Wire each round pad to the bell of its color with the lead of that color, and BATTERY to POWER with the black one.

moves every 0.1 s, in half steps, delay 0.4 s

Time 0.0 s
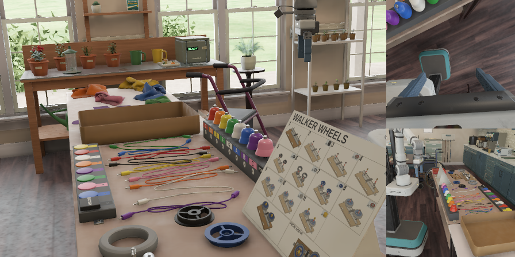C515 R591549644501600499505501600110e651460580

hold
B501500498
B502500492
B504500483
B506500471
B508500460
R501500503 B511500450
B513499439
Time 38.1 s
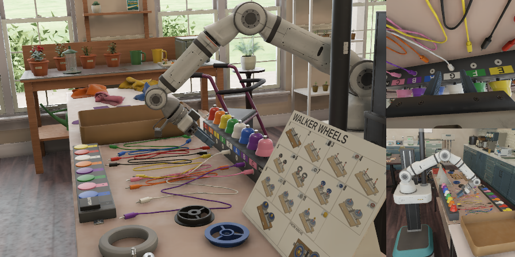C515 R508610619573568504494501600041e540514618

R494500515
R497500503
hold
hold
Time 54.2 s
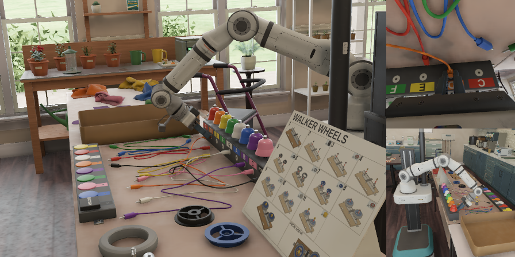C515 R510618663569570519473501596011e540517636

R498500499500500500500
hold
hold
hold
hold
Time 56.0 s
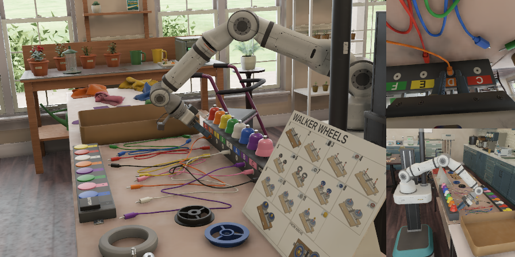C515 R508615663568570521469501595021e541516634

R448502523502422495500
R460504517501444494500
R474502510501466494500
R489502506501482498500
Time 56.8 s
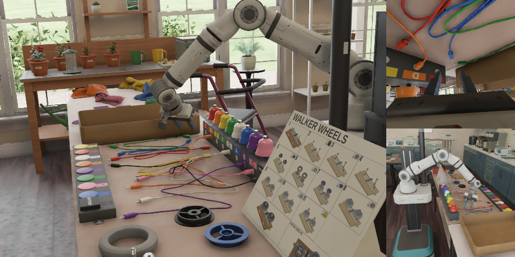C515 R490611670529570565408502539041e543508625

R506532511
R506550516
R506558516500498500500
R506548511
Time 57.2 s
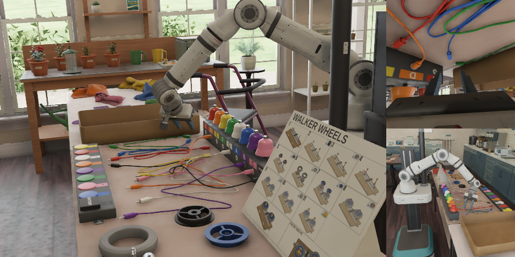C515 R490611670527570565407501538041e543509625

R504530506
R501514503
R499506502
R499502502
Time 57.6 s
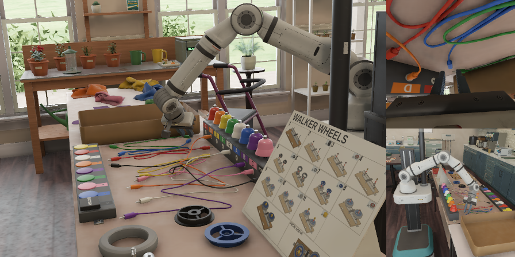C515 R491622673527570566407501537024e540515627

R500502500500500500476
hold
hold
hold
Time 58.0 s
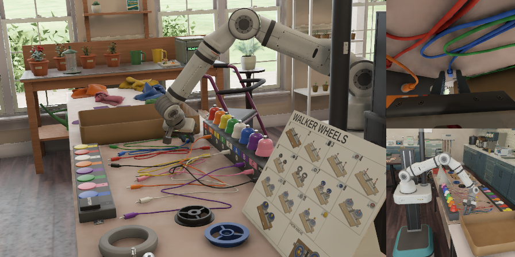C515 R491625674527570566407501537023e540516628

hold
hold
hold
hold
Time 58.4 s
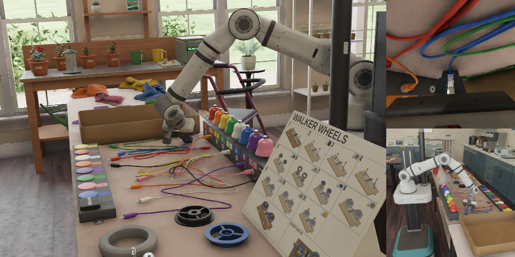C515 R491625674527570566407501537011e540516628

R500486500
R499468497499502502500
R500444485498510504500
R506432468497520507500
R516448439495530511500
R529474414494538513500
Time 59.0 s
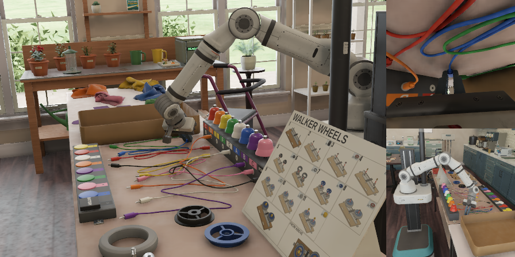C515 R491622673527571565407501537011e541514627

R535492397494542508500
R538498390495542507500
R541502387494542504500
R542502385496542500500
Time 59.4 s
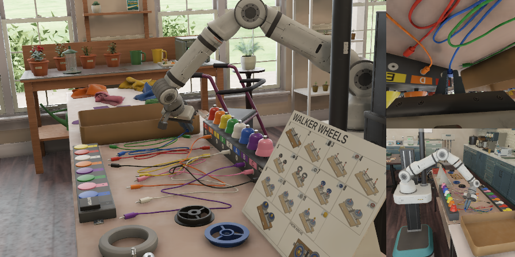C515 R494612662534575557417495555011e545506623

R542500385496542498500
R542500385498540495500
R542498385497540492500
R541498387497538488500
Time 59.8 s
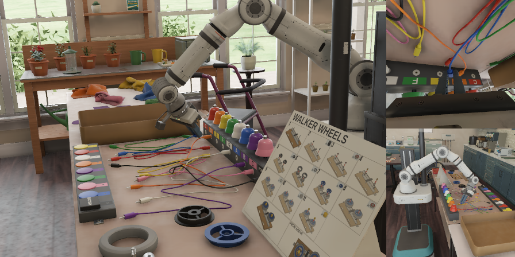C515 R503611638547577543437495578011e546504615

R540500391498534486500
R538504399499526487500
R536516424500514489500
R532530453501506494500
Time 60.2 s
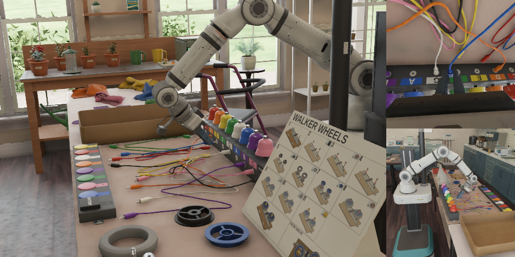C515 R513611611562574525464499593011e546505607

R522534479499502497500
R513530495
R506518501
hold
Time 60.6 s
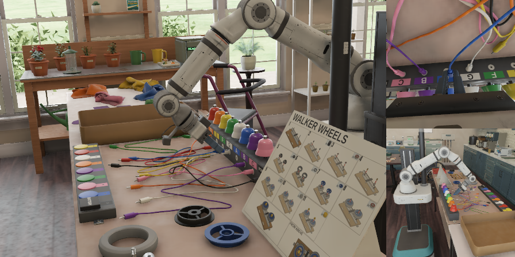C515 R519614598569570519473500596011e545508600

hold
hold
R509498504
R517500505
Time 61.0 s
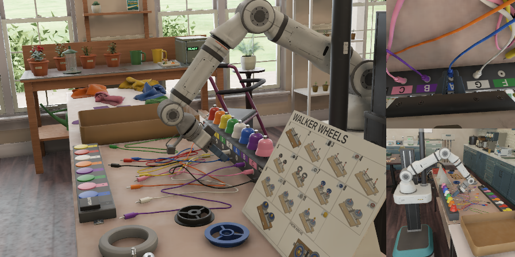C515 R521618597569570519473500596011e544509599

R521500507
R519500506501500498500
R517498505
R520498504
R522498505501500498500
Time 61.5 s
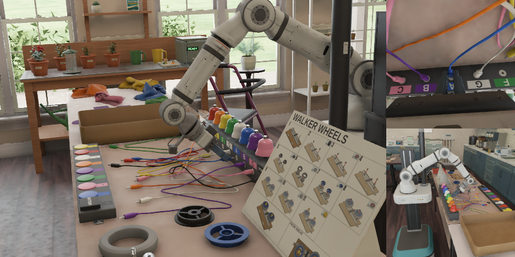C515 R524618598569570519473500596011e545508600

R524498506502500496500
hold
hold
R514500504501500494500
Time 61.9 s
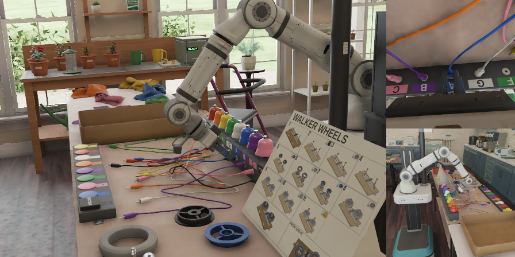C515 R526618599569570519473500596011e546505600

hold
hold
R506500501501500498500
R500500500
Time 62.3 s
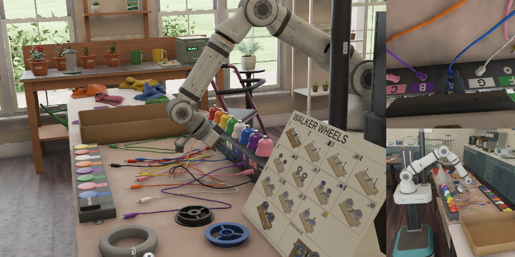C515 R527618599568570519473500596011e547505600

R498500499
R498500499500500500500
hold
hold
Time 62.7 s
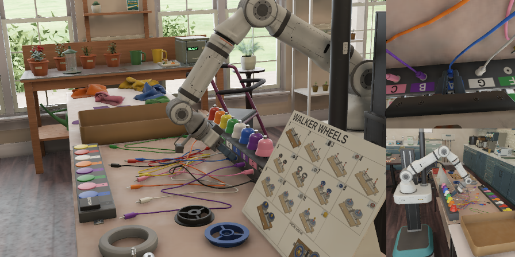C515 R527618599569570519473500596011e546506600

R498500499500500500510
hold
hold
hold
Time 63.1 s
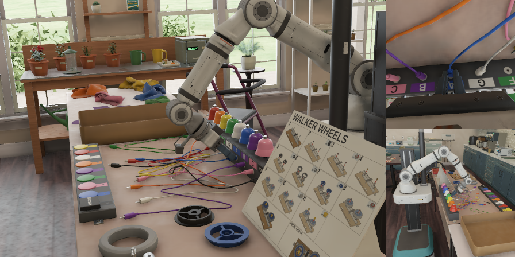C515 R527618599569569519473500596011e546506600

hold
hold
R496486500500498500500
R488472501499496502500
